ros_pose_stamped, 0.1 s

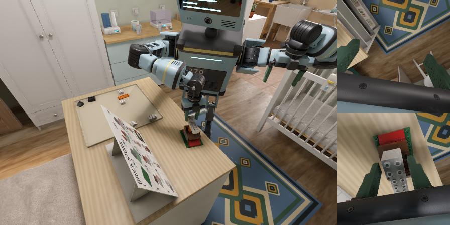R 446 -19 967, 1 0 -100, -48 88 0, 46. L 338 340 1185, 0 0 -100, 0 100 0, 110. Base. Camera 1100 17 1583, -72 -18 -67, -25 97 2
right_pose: {position: {x: 0.4464, y: -0.0191, z: 0.9672}, orientation: {x: -0.248, y: 0.969, z: 0.001, w: 0.003}}
right_gripper: {position: 0.0455}
left_pose: {position: {x: 0.3383, y: 0.3396, z: 1.1855}, orientation: {x: 0.000, y: 1.000, z: -0.001, w: 0.001}}
left_gripper: {position: 0.1100}
base: {forward: 0.0000, left: 0.0000, turn_left: 0.000}

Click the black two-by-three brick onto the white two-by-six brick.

right_pose: {position: {x: 0.4463, y: -0.0196, z: 0.9787}, orientation: {x: -0.245, y: 0.969, z: 0.001, w: 0.003}}
left_pose: {position: {x: 0.3384, y: 0.3397, z: 1.1854}, orientation: {x: 0.000, y: 1.000, z: -0.001, w: 0.001}}
base: {forward: 0.0000, left: 0.0001, turn_left: 0.000}
